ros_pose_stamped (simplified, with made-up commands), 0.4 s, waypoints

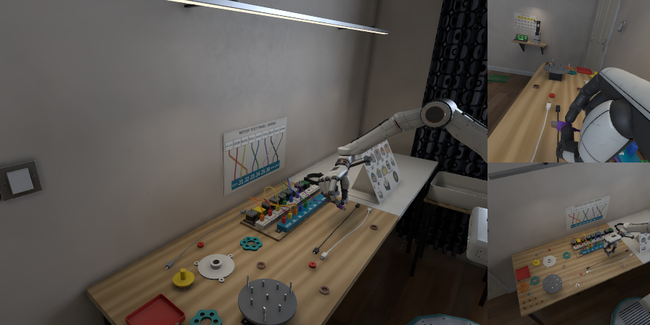R 630 132 114, -35 45 -82, 31 88 35, 0, tips 25 51 155, 26 79 157, 9 64 89, -15 61 80, -31 59 73. Base. Camera 284 1260 717, 57 -75 -35, -80 -61 1
pose: {position: {x: 0.6305, y: 0.1323, z: 0.1138}, orientation: {x: -0.119, y: -0.947, z: -0.211, w: 0.211}}
gripper: {position: 0.0000}
thumb: {thumb_x: 0.0245, thumb_y: 0.0507, thumb_z: 0.1553}
index: {index_x: 0.0262, index_y: 0.0786, index_z: 0.1573}
middle: {middle_x: 0.0095, middle_y: 0.0639, middle_z: 0.0889}
ring: {ring_x: -0.0145, ring_y: 0.0608, ring_z: 0.0800}
little: {little_x: -0.0312, little_y: 0.0591, little_z: 0.0726}
base: {forward: 0.0000, left: 0.0000, turn_left: 0.000}

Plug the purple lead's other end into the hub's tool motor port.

pose: {position: {x: 0.6556, y: 0.1406, z: 0.1216}, orientation: {x: -0.206, y: -0.895, z: -0.387, w: 0.086}}
gripper: {position: 0.0005}
thumb: {thumb_x: 0.0265, thumb_y: 0.0658, thumb_z: 0.1473}
index: {index_x: 0.0282, index_y: 0.0657, index_z: 0.1493}
middle: {middle_x: 0.0095, middle_y: 0.0639, middle_z: 0.0888}
ring: {ring_x: -0.0140, ring_y: 0.0604, ring_z: 0.0803}
little: {little_x: -0.0302, little_y: 0.0586, little_z: 0.0731}
base: {forward: -0.0004, left: -0.0001, turn_left: 0.000}
